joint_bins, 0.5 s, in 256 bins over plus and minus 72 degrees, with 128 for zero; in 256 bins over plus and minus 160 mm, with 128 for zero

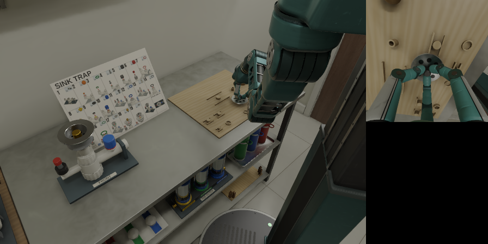R joints 82 25 83 20 -73 150, 189 -488 42, 0 0 -100, -63 78 0, 11, tips 0 -13 153, 13 7 153, -12 7 152. Torso joints 685. Base. Camera 171 529 783, 21 -70 -68, -96 -27 -2

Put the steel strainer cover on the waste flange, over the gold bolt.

117 119 149 128 117 131 0 128 128 128 128 128 128 128 128 128 128 128 128 128
